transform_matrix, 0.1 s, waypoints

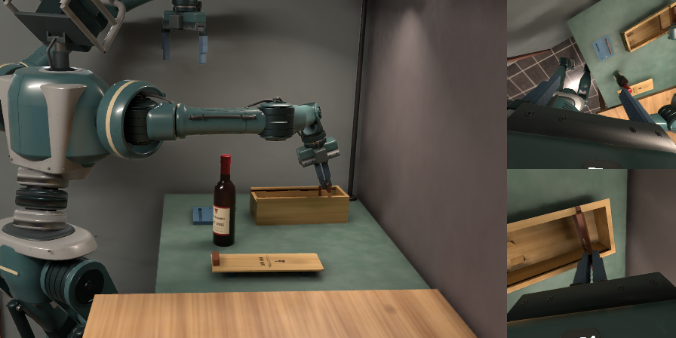R 566 -463 953, 21 -23 -95, 64 -71 31, 6. L 348 -122 1295, 0 0 -100, 0 -100 0, 110. Base. Camera -1060 -1216 1486, 82 50 -27, 53 -85 3
right matrix: 0.742 0.638 0.206 0.566 0.671 -0.705 -0.230 -0.463 -0.001 0.308 -0.951 0.953; gripper: 0.006
left matrix: 1.000 0.001 0.000 0.348 0.001 -1.000 0.000 -0.122 0.000 0.000 -1.000 1.295; gripper: 0.110
base: 0.000 0.000 0.000

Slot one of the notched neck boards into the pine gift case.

right matrix: 0.748 0.632 0.200 0.567 0.663 -0.713 -0.227 -0.462 -0.001 0.302 -0.953 0.939; gripper: 0.000
left matrix: 1.000 0.001 0.000 0.348 0.001 -1.000 0.000 -0.122 0.000 0.000 -1.000 1.294
